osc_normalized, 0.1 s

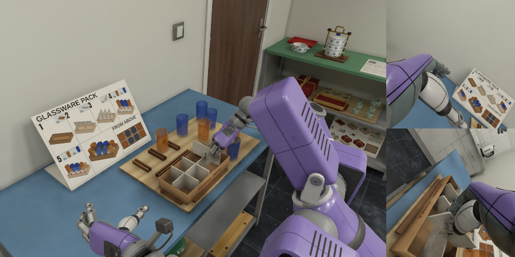R 482 -182 109, 42 -1 -91, 12 99 4, 0, tips 15 39 124, 23 54 125, 6 54 125, -11 43 56. L 484 338 317, 52 -79 -33, -84 -54 -5, 96, tips 15 12 123, 21 -106 124, 4 -106 125, -13 -107 122. Base. Camera 152 630 815, 39 -73 -56, -87 -49 3

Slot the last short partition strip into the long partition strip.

[0.000, 0.000, -0.028, 0.000, 0.000, 0.000, 1.00, 0.000, 0.000, 0.000, 0.000, 0.000, 0.000, 0.000, 0.000, 0.000, 0.000, 0.000, 0.000, 0.000, 0.000, 0.000, 0.000, 0.000, 0.000, -1.00, 0.000, 0.000, 0.000, 0.000, 0.000, 0.000, 0.000, 0.000, 0.000, 0.000, 0.000, 0.000, 0.000, 0.000, 0.000]
